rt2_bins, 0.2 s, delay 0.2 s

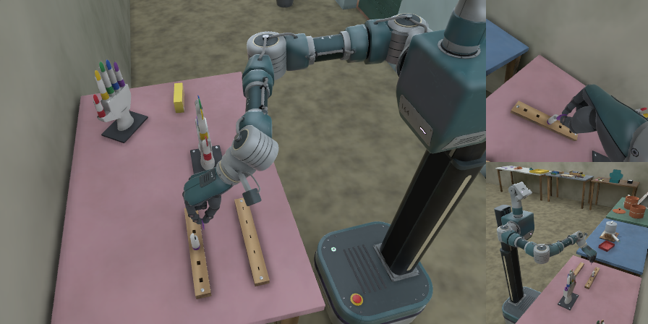R 638 86 153, 11 3 -99, 99 -11 10, 0, tips 15 41 124, 16 54 125, 7 45 62, -11 42 56, -22 42 51. Base. Camera 637 562 856, -14 -65 -74, -97 24 -4

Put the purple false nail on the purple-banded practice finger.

0 129 128 116 128 127 128 255 128 128 128 128 128 128 128 128 128 128 128 128 128 128 128 128 128 128
